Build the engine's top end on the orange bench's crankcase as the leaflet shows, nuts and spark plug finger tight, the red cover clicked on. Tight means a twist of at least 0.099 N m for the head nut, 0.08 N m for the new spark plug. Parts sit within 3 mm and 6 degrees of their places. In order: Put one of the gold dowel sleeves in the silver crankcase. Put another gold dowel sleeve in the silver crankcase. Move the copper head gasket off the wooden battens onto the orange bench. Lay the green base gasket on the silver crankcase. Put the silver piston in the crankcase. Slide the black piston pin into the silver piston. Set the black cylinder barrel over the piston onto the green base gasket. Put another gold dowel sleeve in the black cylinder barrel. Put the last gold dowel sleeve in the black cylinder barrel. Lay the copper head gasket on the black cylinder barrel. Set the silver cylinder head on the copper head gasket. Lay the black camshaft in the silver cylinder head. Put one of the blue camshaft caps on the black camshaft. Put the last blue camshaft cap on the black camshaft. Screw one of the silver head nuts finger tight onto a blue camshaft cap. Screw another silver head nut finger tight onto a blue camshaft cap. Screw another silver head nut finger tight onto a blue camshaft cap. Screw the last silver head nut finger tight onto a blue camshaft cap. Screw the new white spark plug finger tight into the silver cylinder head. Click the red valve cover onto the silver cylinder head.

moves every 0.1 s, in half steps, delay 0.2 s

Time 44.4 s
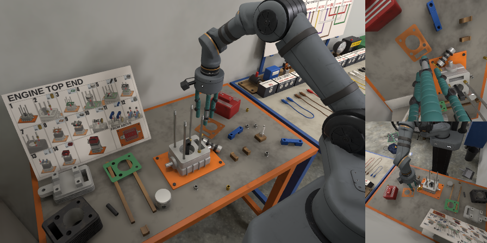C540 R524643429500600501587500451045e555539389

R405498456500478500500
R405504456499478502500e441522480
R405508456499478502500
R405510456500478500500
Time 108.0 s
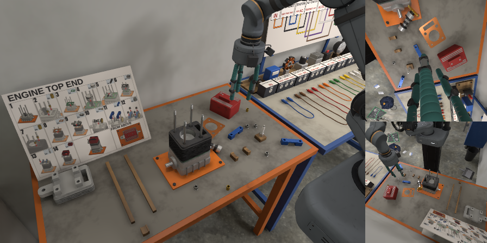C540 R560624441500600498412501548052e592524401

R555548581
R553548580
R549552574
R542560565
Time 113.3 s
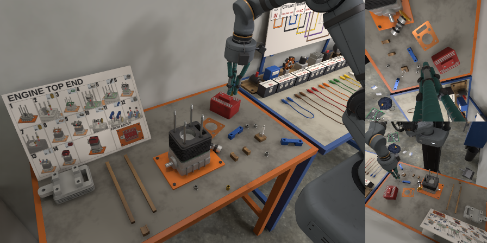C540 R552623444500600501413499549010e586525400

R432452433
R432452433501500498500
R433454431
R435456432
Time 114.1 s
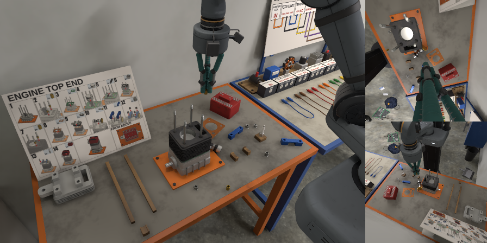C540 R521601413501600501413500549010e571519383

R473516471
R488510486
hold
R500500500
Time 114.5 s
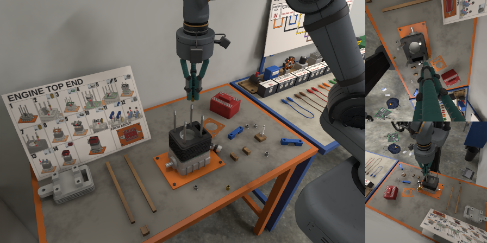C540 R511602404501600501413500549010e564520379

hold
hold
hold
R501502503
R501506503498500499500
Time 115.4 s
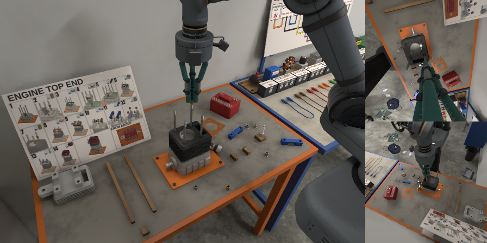C540 R511604404501600500413501549010e563521379

R498508499
hold
R500502500
hold
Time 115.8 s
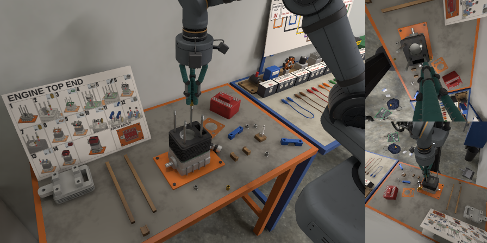C540 R511606404501600500413501549010e563521380

hold
R500512500
R500526500499500502500
R500546500e500518511
R500560500
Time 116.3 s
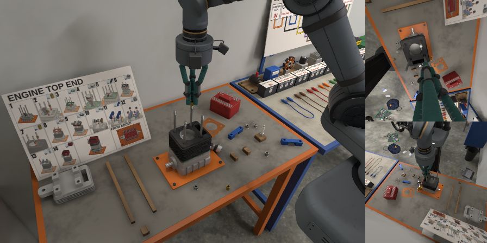C540 R511606404501600500413501549010e563522380

R500566500
R500564500
R500550500
R500532500
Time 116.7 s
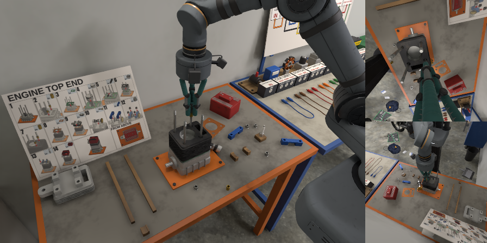C540 R511619404501600500413501549010e562526382

R500516500499498502500
hold
hold
hold
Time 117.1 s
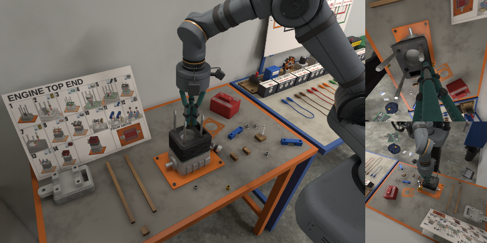C540 R511627404500600500412500548010e560528383

R500502500
R500506500
R500508500503502499500
R500508500
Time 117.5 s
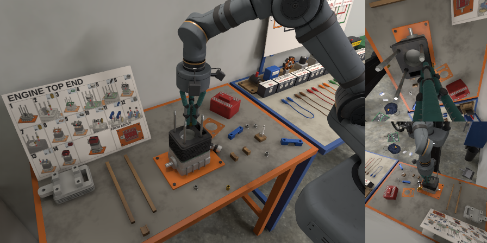C540 R511627404500600500412500548010e560528383

R501510498
R500510500
R502508501
hold
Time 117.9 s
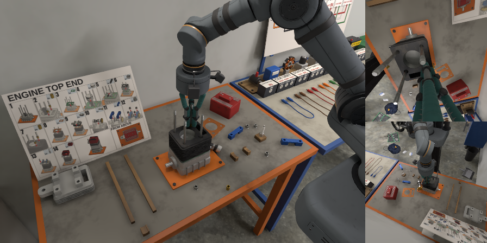C540 R511629403500600501413500549010e560529383

hold
hold
R500500500500500500514
R500500500500500500509
hold
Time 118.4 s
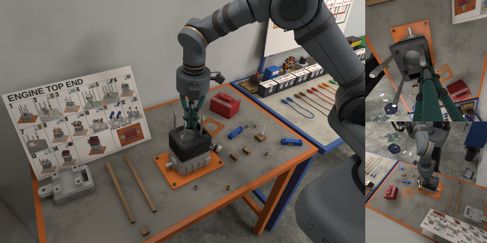C540 R511630403500600501413500549010e560529383

hold
hold
hold
R500492500500500500506
R500480500
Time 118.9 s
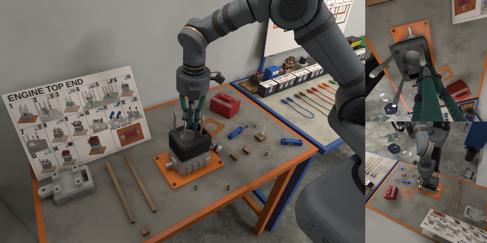C540 R511630403500600501413500549019e560529383

R500458500
R500436500
R501414498
R504406495
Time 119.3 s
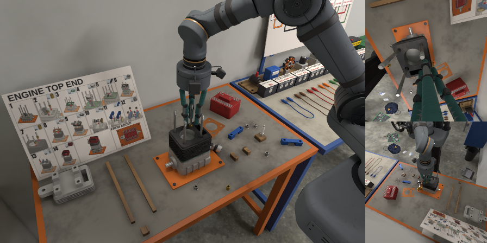C540 R511623404500600501413500549025e561527382

R514414482499500497500
R529430467
R546456447
R558480433
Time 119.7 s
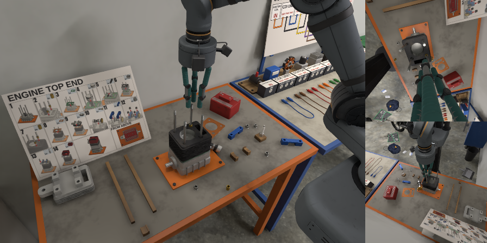C540 R513605401500600500413500549025e566520379

R559510431
R553536440
R544562451
R536580461
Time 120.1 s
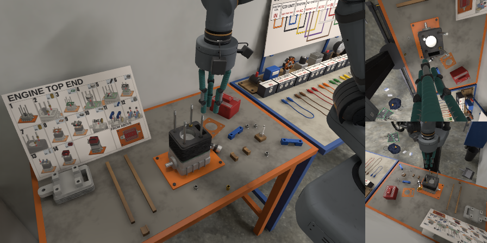C540 R523601389500600501413499549025e578513372

R530590465
R529594467
R529594467e484524496
R529594467
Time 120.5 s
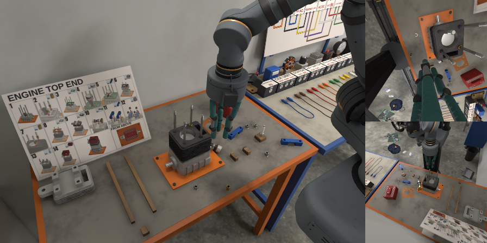C540 R532620379501600501413500549025e580513369

R531594467
R528592468
R526588469
R525582471
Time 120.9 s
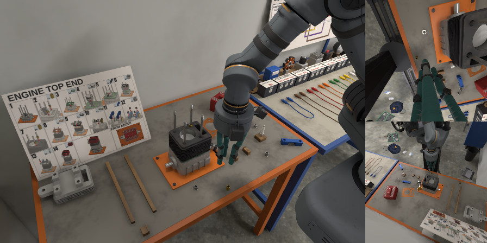C540 R538641371501600501413501549025e574519368

R520562478
R512540486
R508518492
R503506497
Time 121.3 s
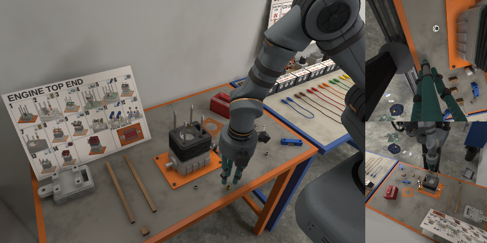C540 R543657366501600500413501549025e566528365

hold
hold
hold
hold
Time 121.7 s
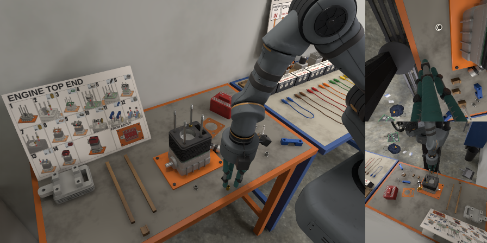C540 R543658365501600500413501549025e565530364

R498504499
R498510499
R498512499
R500512500
R500510500
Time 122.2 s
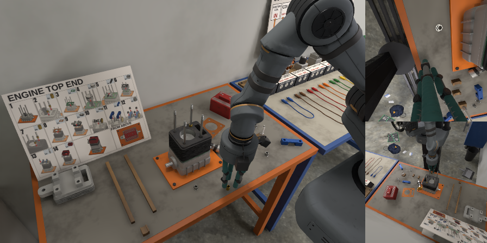C540 R543659365501600500413501549025e564531364

R498510499499500502500
R498512499
R500512500
R500512500
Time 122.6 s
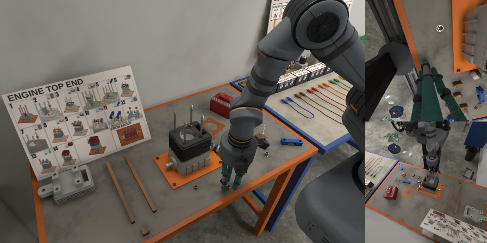C540 R543661365500600500413500549025e563532364

R500508500
R500504500
hold
hold
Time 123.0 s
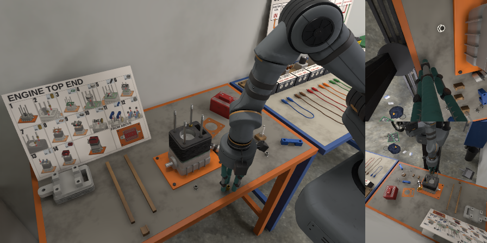C540 R543664365500600500413500549025e561534364

R500500500500500500475
hold
hold
hold
hold
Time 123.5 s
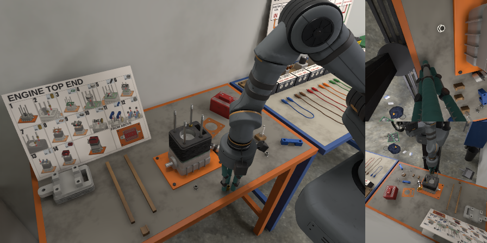C540 R543664365500600500413500549015e561534365

hold
hold
hold
hold
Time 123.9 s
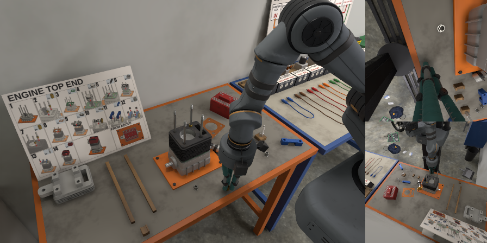C540 R543664365500600500413500549011e561534365

hold
R499486502
R496468505
R489446511
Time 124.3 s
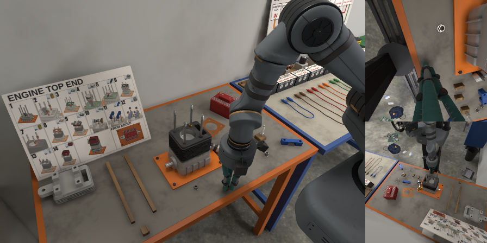C540 R543664365500600500413500549010e561534365

R482428518
R477416523
R474412526
R471412527
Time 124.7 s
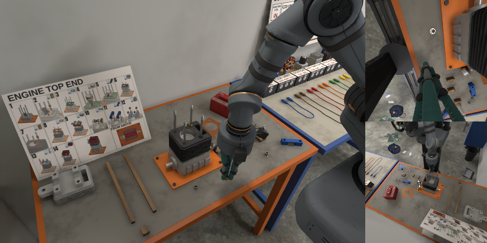C540 R540651368500600500413500549010e567527366

R471412529
R471410529
R471410529
R471410527
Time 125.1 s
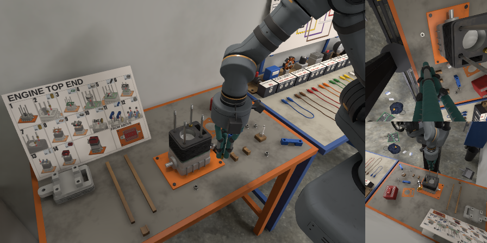C540 R534631374500600499413500549010e575517368

R471412527
R471414529
R469420533
R463442537
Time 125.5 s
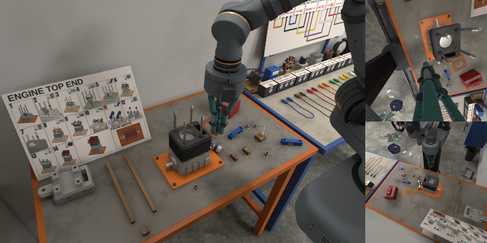C540 R528612380500600499413500549010e580513369

R461468538
R467492534
R477508525
R488508512502500501500
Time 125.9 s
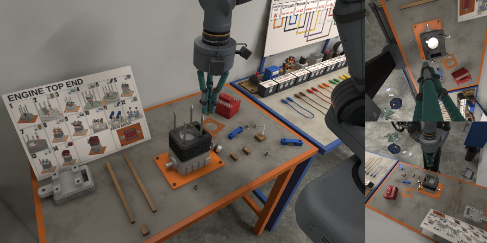C540 R521601388500600499413501549010e577513371

hold
hold
R500500500
hold
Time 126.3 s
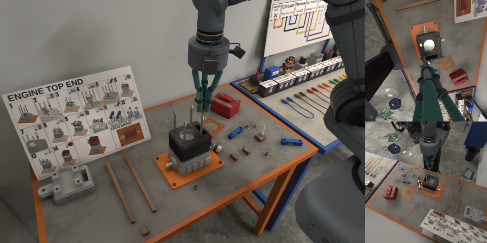C540 R519602390500600500413500549010e573515373

R500506500
R500510500
R500510500
R498510499
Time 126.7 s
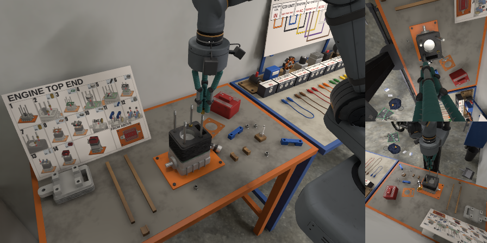C540 R519603390500600500413500549010e573515373

R500510500
R500510500
R500506500
hold
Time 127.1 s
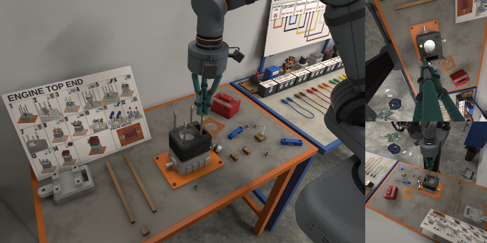C540 R519605390500600500413500549010e572515373

hold
R500512500
R500526500
R500544500
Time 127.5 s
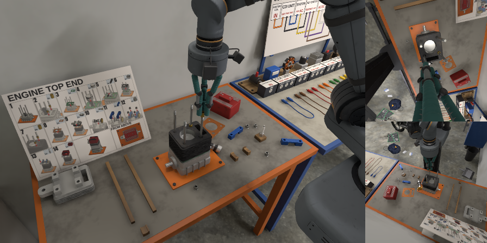C540 R519606390500600500413500549010e572515373

R500558500
R500566500e483524510
R499564502e483526510
R500550500e489518506
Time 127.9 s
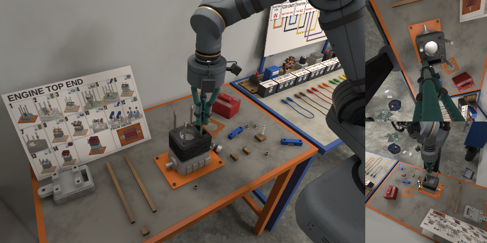C540 R519617390501600500413501549010e570518374

R500532500500500500500e490514504
R500516500
hold
hold
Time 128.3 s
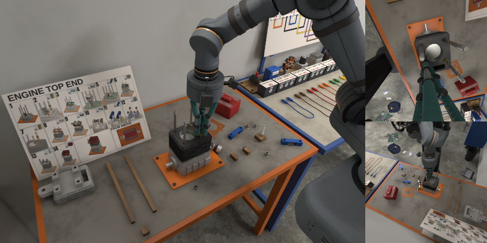C540 R519626390501600500413501549010e567522376

hold
R500504500
R500508500
R500510500
R500510500
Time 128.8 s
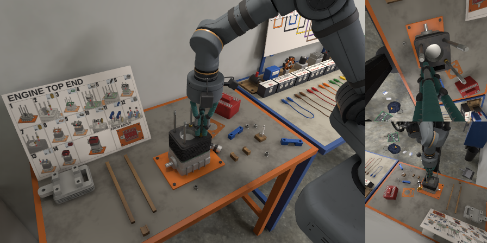C540 R519627390501600500413500549010e567522376

R500510500
R500510500
hold
hold
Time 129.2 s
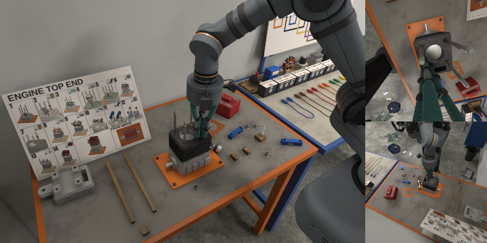C540 R519629390501600500413501549010e566523376

hold
R500500500500500500514
R500500500500500500509
hold
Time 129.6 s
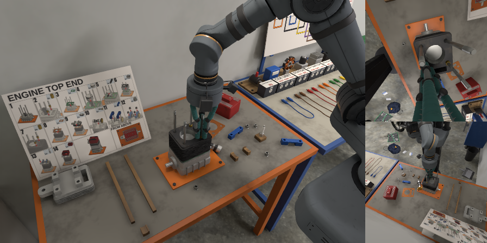C540 R519630390501600500413501549010e566524376

hold
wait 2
R498494499
R498486499
R500470500
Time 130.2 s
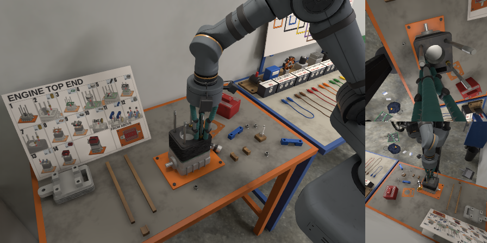C540 R519630390501600500413501549019e566524376

R502454501
R500438500
R500428500
R498426499
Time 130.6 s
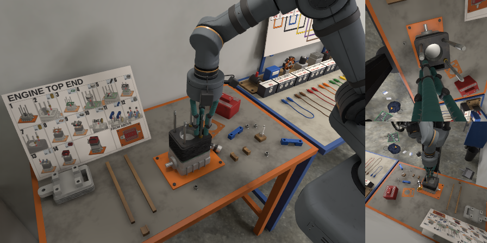C540 R519623390500600500413500549019e568521375

R500430500
R501448498
R500466500
R500484500
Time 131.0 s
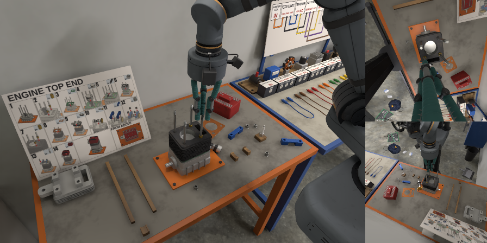C540 R519608390500600500413500549019e572516373

hold
R500500500
hold
R499500502500500500526
R501494513
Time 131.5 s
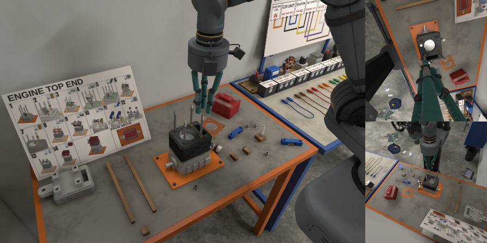C540 R519603390501600500413500549019e573515373

R505488530500502500500
R509486558500504500500
R510488580500506500500
R512502592500508500500
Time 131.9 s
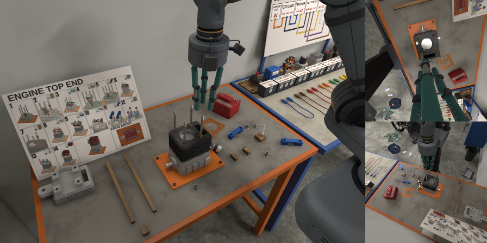C540 R520601394501600500413501550034e573515374

R512520592500508500500
R510546580502506501500
R509566568502504501500
R508582560502504501500
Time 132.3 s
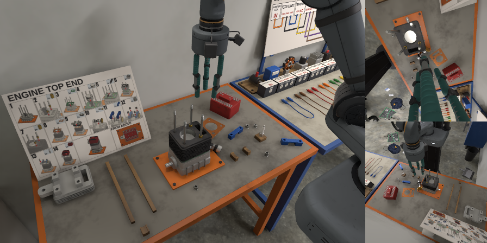C540 R522603414501600500416501554045e572519383

R507588557501504503500
R508590555501504503500
R508590555502506501500
R506590554
